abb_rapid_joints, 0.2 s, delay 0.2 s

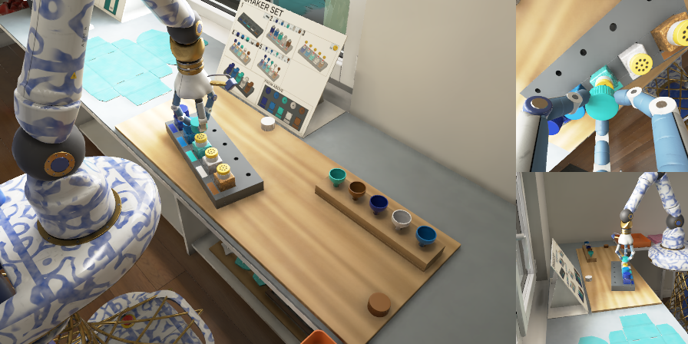R joints 5 20 23 125 -12 37 -164, 414 95 145, 1 1 -100, -99 -17 -1, 34, tips 0 -24 145, 21 13 145, -22 13 146. Torso joints 505. Base. Camera -40 -661 798, 47 55 -69, 75 -66 -2
MoveAbsJ [5.3,19.8,22.6,124.6,-11.7,37.1,-164.3], vmax, fine, tool0;
g_MoveTo 33.5;
Set_thumb [0.0,-24.4,145.0];
Set_index [21.0,12.9,144.6];
Set_middle [-21.8,12.9,145.5];
Set_torso [505.3];
Set_base [0.0,0.0,0.0];

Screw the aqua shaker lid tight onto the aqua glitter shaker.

MoveAbsJ [5.3,20.6,22.2,125.4,-12.8,35.6,-164.7], vmax, fine, tool0;
g_MoveTo 18.7;
Set_thumb [0.0,1.1,131.5];
Set_index [-11.0,-6.1,123.6];
Set_middle [10.9,-8.4,121.5];
Set_base [0.1,0.0,0.0];
